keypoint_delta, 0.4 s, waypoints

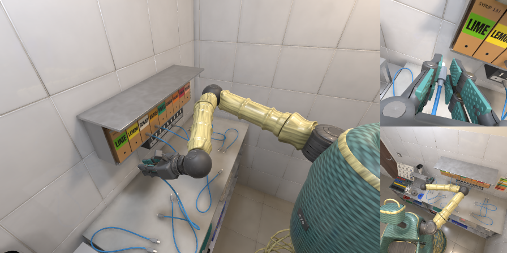R -175 507 463, -82 45 36, 39 -2 92, 16. Base. Camera 919, -1 57 82, 100 2 0

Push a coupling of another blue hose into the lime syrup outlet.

R437532586498485516494487500 B500500500
